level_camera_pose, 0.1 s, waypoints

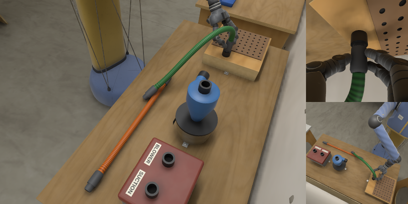R 395 755 985, 40 72 -56, 83 -3 55, 27, tips 0 -22 176, 15 25 178, -15 30 177. Base. Camera 904, 1 79 62, 100 -1 0
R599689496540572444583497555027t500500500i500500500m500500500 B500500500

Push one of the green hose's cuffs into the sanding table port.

R599694496540572443583497555013t500530486i500470487m500478493 B500501500
